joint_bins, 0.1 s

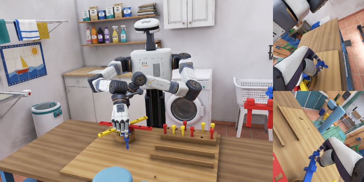R joints 80 18 -73 60 56 -64 31, 757 -88 111, 2 1 -100, 98 21 2, 3, tips 16 35 124, 15 61 125, 7 45 63, -10 43 56, -22 42 51. L joints 68 6 -65 90 67 -73 0, 499 -153 110, 0 -2 -100, -26 97 -2, 5, tips 14 -33 123, 16 -60 125, 6 -45 63, -10 -43 56, -22 -42 51. Torso joints 716. Base. Camera 1635 104 570, -95 -14 -28, -12 99 -8

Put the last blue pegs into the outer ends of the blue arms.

128 128 128 128 128 128 128 8 128 122 129 127 135 130 128 128 128 128 128 128 128 128 128 128 128 128 128 128 128 128 13 127 134 129 128 122 130 128 128 128 128 128 128 128 128 128 128 128 128 128
